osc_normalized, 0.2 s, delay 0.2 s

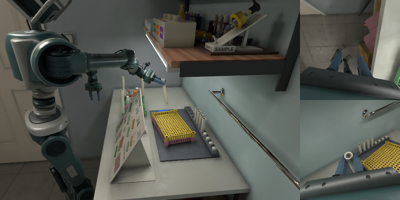R 650 -123 244, 63 -70 -34, -76 -65 -7, 19. L 331 270 62, 0 0 -100, 70 -71 0, 46. Base. Camera -89 -990 670, 53 73 -44, 81 -59 0

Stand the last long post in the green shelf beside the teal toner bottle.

[-0.209, 0.094, -0.069, 0.048, 0.090, 0.068, 1.00, 0.000, 0.000, 0.000, 0.000, 0.000, 0.000, 0.17, 0.000, 0.000, 0.000]
